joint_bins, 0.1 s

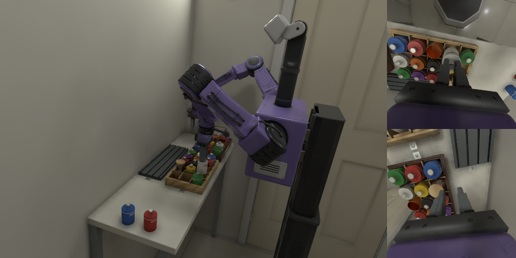R joints 142 41 15 102 -36 -64 129, 501 -340 123, 0 0 -100, 100 3 0, 30. L joints 128 10 58 119 -45 -64 108, 339 -9 129, 0 0 -100, -3 100 0, 15. Torso joints 726. Base. Camera 38 1037 677, 31 -88 -36, -93 -36 9

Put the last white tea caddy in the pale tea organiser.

128 128 128 128 128 128 128 81 124 124 123 127 121 135 129 24 128 128 128 128
